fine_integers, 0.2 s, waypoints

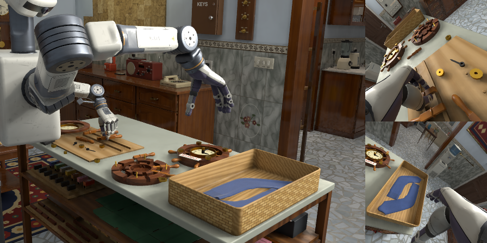R 436 -448 353, 0 0 -100, 100 0 0, 96, tips 15 -12 123, 21 106 124, 4 106 125, -13 107 122, -28 104 102. L 484 389 43, 0 0 -100, -21 98 0, 3, tips 15 -33 124, 17 -57 125, 7 -44 72, -10 -40 63, -21 -39 57. Base. Camera -231 -1323 599, 54 80 -25, 83 -55 3
43555,-44831,35347,22232,22170,16,9600,1493,-1202,12307,2112,10564,12424,394,10632,12533,-1255,10668,12163,-2813,10436,10223,48429,38880,4321,-3250,31245,23,252,1529,-3274,12403,1663,-5701,12506,655,-4352,7152,-984,-3989,6327,-2087,-3910,5695,0,0,0

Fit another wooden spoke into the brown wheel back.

43528,-44856,35347,22232,22170,21,9600,1492,-1200,12307,2113,10562,12425,393,10631,12533,-1256,10666,12164,-2814,10435,10223,48680,35520,7538,-3811,31186,-121,0,1609,-4326,12116,1784,-4769,12157,655,-4354,6847,-984,-3990,6029,-2018,-3916,5558,-1,-14,0
